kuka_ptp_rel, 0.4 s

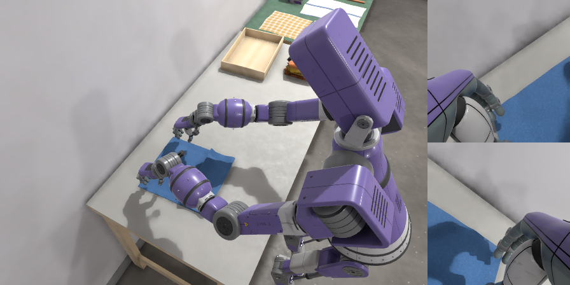R joints 67 13 -42 59 19 -60 31, 661 -117 58, 1 0 -100, 100 -1 1, 36, tips 15 22 124, 21 72 125, 4 73 125, -12 72 121. L joints 64 10 -32 58 14 -61 23, 662 127 58, 0 1 -100, -100 1 0, 36, tips 15 -21 125, 21 -72 125, 4 -72 125, -13 -73 121. Torso joints 483. Base. Camera 167 597 1091, 27 -56 -78, -90 -43 0

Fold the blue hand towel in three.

R: PTP_REL {A1 -8.16, A2 6.76, A3 -1.08, A4 19.20, A5 -1.96, A6 -7.45, A7 6.61}
L: PTP_REL {A1 -10.08, A2 5.35, A3 0.13, A4 19.86, A5 -1.77, A6 -7.98, A7 4.66}
L: GRIP(35.9)
